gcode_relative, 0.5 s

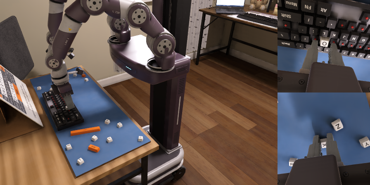R 412 -287 790, 9 -3 -100, -32 -95 0, 14. L 446 42 811, -9 0 -100, -3 -100 0, 25. Base. Camera 623 906 1399, -45 -71 -54, -84 54 -1

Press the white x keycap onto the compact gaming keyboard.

T1 G91 G1 X11.9 Y34.0 Z39.0 A0.2 B1.2 C16.9 S12.0
T2 G91 G1 X-4.0 Y36.4 Z17.7 A-1.9 B-2.1 C-10.8 S24.7
